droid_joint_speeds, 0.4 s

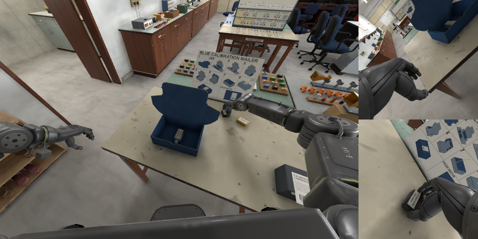R joints 71 49 -95 66 68 -33 28, 643 -347 19, 0 -1 -100, 100 5 0, 43, tips 13 11 104, 17 66 105, 3 65 105, -11 65 102, -23 62 91. L joints 67 100 -81 124 89 -40 -6, 399 362 152, 0 0 -100, -87 50 0, 36, tips 13 -15 104, 18 -64 105, 3 -64 105, -10 -65 102, -23 -66 92. Torso joints 775. Base. Head -4 50. Camera 130 -5 590, 64 -4 -77, -7 -100 0

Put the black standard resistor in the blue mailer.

[0.22, 0.20, 0.07, 0.37, -0.04, -0.31, 0.10, 0.65, 0.000, 0.000, 0.000, 0.000, 0.000, 0.000, 0.000, 0.000, 0.000, 0.002, -0.002, 0.000, 0.000, 0.000, 0.000, 0.00, 0.00, 0.00, 0.00, 0.00, 0.01, 0.00, 0.55, 0.000, 0.000, 0.000, 0.000, 0.000, 0.000, 0.000, 0.000, 0.000, 0.000, 0.000, 0.000, 0.000, 0.000, 0.000, 0.001, 0.000, 0.000, 0.000, 0.00, 0.00]
